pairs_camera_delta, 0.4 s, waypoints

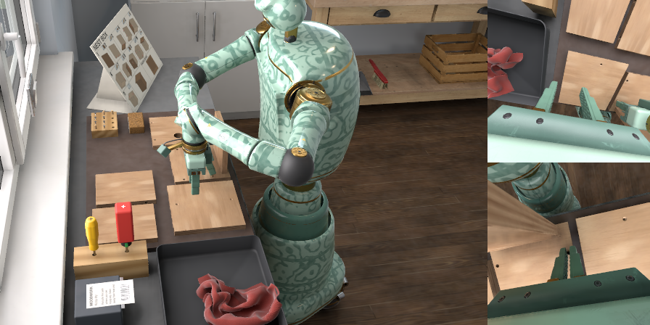R -103 23 1891, 28 73 62, 22 59 -78, 6. L -137 60 1623, -6 80 59, -18 -59 79, 44. Base. Camera 1215, 6 -80 -59

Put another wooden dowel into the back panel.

R: position x=-2 y=+3 z=+2 rotation rx=-0.1 ry=+0.1 rz=+0.1 grip=-6 | L: position x=+0 y=+0 z=+0 | base forward=+0 left=+0 turn_left=+0.0
